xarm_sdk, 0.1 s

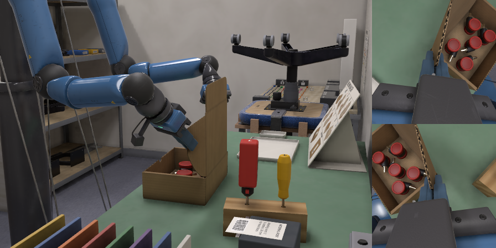R 570 -230 187, 38 60 -71, 84 -54 0, 6. L 573 127 187, 37 -60 -71, -85 -52 0, 6. Base. Camera 892 -1296 486, -29 93 -22, 95 30 0
right.set_servo_cartesian([570.4, -229.8, 186.7, -179.8, -44.9, 57.4])
right.set_gripper_position(56)
left.set_servo_cartesian([573.4, 127.1, 186.7, 179.8, -44.7, -58.5])
left.set_gripper_position(56)
base.move(0.0, 0.0, 0.0)

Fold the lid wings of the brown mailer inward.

right.set_servo_cartesian([562.2, -222.2, 187.3, -179.8, -44.9, 48.4])
right.set_gripper_position(0)
left.set_servo_cartesian([565.5, 120.4, 187.4, 179.8, -44.7, -49.4])
left.set_gripper_position(0)
base.move(0.0, -0.1, 0.0)
